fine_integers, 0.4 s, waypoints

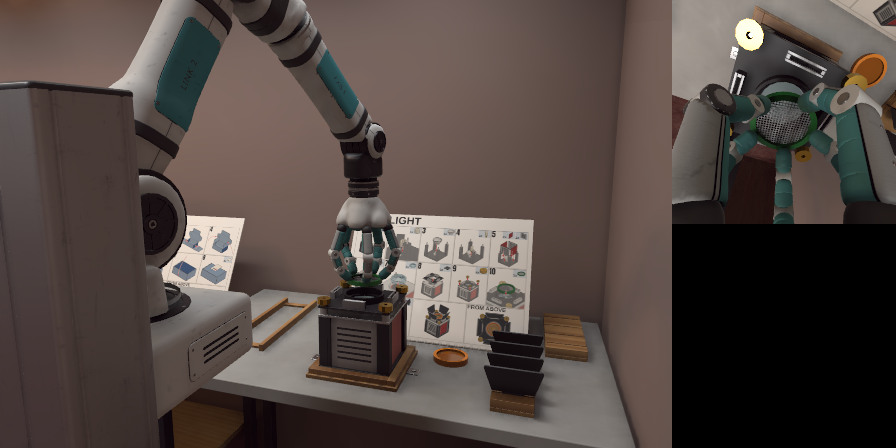R 545 -137 996, 0 -1 -100, -50 -87 1, 54, tips 0 -33 146, 34 -12 146, 21 29 146, -21 29 146, -34 -12 146. Base. Camera -399 -443 1262, 92 36 -17, 36 -93 -1
54491,-13652,99636,30258,-8046,-25,5367,0,-3336,14557,3377,-1162,14602,2099,2862,14593,-2121,2866,14619,-3446,-1165,14582,0,0,0

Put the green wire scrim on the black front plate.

54568,-13478,99172,30324,-8059,4,3899,0,-2193,14062,1535,-476,13765,921,1350,13796,-948,1322,13810,-1689,-561,13874,-18,17,2
